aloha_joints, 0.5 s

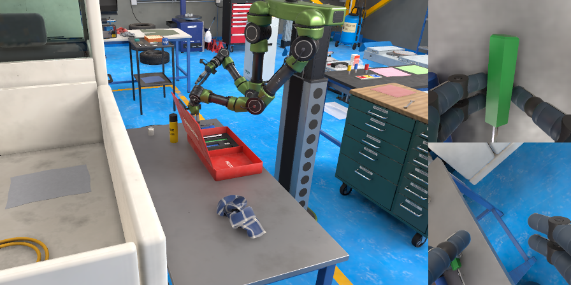R joints 68 -8 139 75 -108 89, 360 -444 1038, 63 -13 -76, -53 -80 -30, 56, tips 0 -38 145, 12 36 147, -12 36 147. L joints -45 28 69 32 -72 127, 465 -245 837, -1 0 -100, -10 -100 0, 21, tips 0 19 145, 12 -19 147, -12 -19 147. Torso joints 625. Base. Camera 1187 1628 1703, -37 -82 -44, -91 41 2
[-0.787, 0.494, 1.203, 0.555, -1.258, 2.208, 0.16, 0.000, 0.019, 0.145, 0.012, -0.019, 0.147, -0.012, -0.019, 0.147, 1.190, -0.137, 2.427, 1.312, -1.890, 1.560, 0.45, 0.000, -0.038, 0.145, 0.012, 0.036, 0.147, -0.012, 0.036, 0.147, 0.625, 0.000, 0.000, 0.000]

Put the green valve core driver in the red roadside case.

[-0.773, 0.478, 1.348, 0.547, -1.368, 2.261, 0.04, 0.000, 0.009, 0.141, 0.012, -0.010, 0.144, -0.012, -0.009, 0.144, 1.190, -0.138, 2.428, 1.313, -1.890, 1.560, 0.45, 0.000, -0.037, 0.146, 0.012, 0.036, 0.147, -0.012, 0.036, 0.147, 0.625, 0.000, 0.000, 0.000]
